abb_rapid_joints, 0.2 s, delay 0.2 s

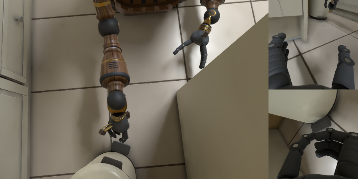R joints 35 -7 72 -10 -66 141, 785 -185 150, 65 -4 -76, -58 -68 -46, 0, tips 0 -1 145, 23 12 108, 0 11 108, -23 11 108. L joints -35 20 119 90 -24 13, 424 184 120, 81 -54 -22, -55 -84 2, 126, tips 0 76 145, 23 -74 147, 0 -74 147, -23 -74 147. Torso joints 24. Camera 736 -113 1069, -18 1 -98, 9 100 -1
T_ROB_R: MoveAbsJ [34.6,-7.0,71.6,-9.9,-65.8,140.8], vmax, fine, tool0;
T_ROB_R: g_MoveTo 0.0;
T_ROB_R: Set_thumb [0.0,-0.7,145.4];
T_ROB_R: Set_index [23.0,11.5,107.9];
T_ROB_R: Set_middle [0.0,11.2,108.3];
T_ROB_R: Set_ring [-23.0,11.5,107.9];
T_ROB_L: MoveAbsJ [-35.0,19.5,119.4,90.4,-24.2,12.5], vmax, fine, tool0;
T_ROB_L: g_MoveTo 126.1;
T_ROB_L: Set_thumb [0.0,75.7,144.9];
T_ROB_L: Set_index [23.0,-74.1,146.5];
T_ROB_L: Set_middle [0.0,-74.1,146.5];
T_ROB_L: Set_ring [-23.0,-74.1,146.5];
Set_torso [24.1];

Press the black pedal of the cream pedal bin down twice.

T_ROB_R: MoveAbsJ [30.4,-10.0,87.0,-12.3,-77.0,138.4], vmax, fine, tool0;
T_ROB_R: Set_thumb [0.0,-0.6,145.5];
T_ROB_R: Set_index [23.0,11.6,107.8];
T_ROB_R: Set_middle [0.0,12.0,108.3];
T_ROB_R: Set_ring [-23.0,11.6,107.8];
T_ROB_L: MoveAbsJ [-35.0,19.5,119.4,90.3,-24.2,12.6], vmax, fine, tool0;
